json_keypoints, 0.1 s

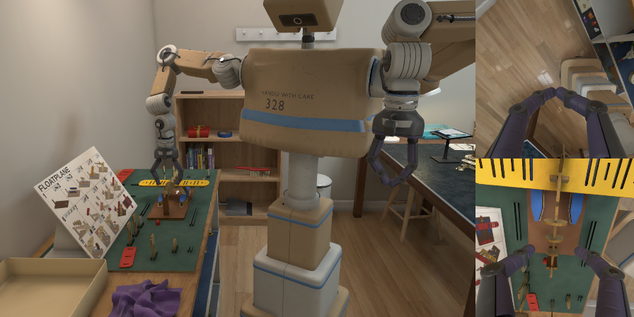R 117 -513 141, 2 0 -100, -54 84 -1, 59, tips 0 -38 146, 0 37 147. L 346 320 393, 0 0 -100, 0 -100 0, 0, tips 0 9 145, 0 -5 146. Base. Camera 1093 416 667, -81 -50 -31, -52 85 -1
{"right": {"points": [114.4, -513.1, 260.5, 138.1, -546.2, 141.0, 95.9, -479.7, 140.1], "thumb": [0.0, -38.1, 146.5], "index": [0.0, 37.4, 146.7]}, "left": {"points": [346.6, 320.2, 512.8, 346.4, 310.4, 392.8, 346.4, 330.4, 392.8], "thumb": [0.0, 8.6, 145.0], "index": [0.0, -4.9, 146.2]}, "base": [0.0, 0.0, 0.000]}

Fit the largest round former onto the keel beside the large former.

{"right": {"points": [145.6, -486.6, 255.0, 173.9, -515.7, 135.4, 120.7, -457.5, 134.7], "thumb": [0.0, -38.3, 146.5], "index": [0.0, 37.2, 146.8]}, "left": {"points": [347.0, 320.1, 512.6, 346.8, 310.1, 392.6, 346.8, 330.3, 392.7], "thumb": [0.0, 6.3, 144.1], "index": [0.0, -0.8, 144.1]}, "base": [0.2, 0.0, 0.000]}
